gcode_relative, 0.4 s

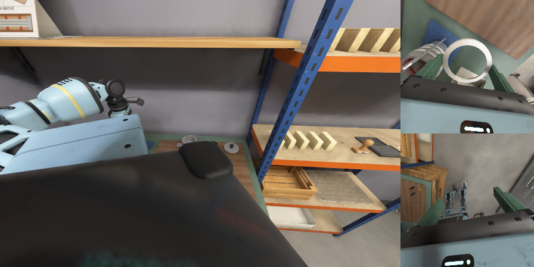R 432 -259 483, 0 -1 -100, 0 -100 1, 110. L 6 665 221, 0 0 -100, -23 -97 0, 99. Base. Head 64 38. Camera 86 77 598, 34 71 -62, 90 -44 0

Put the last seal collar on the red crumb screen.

T2 G91 G1 X-50.3 Y73.4 Z4.9 A-0.1 B0.0 C2.9 S91.0
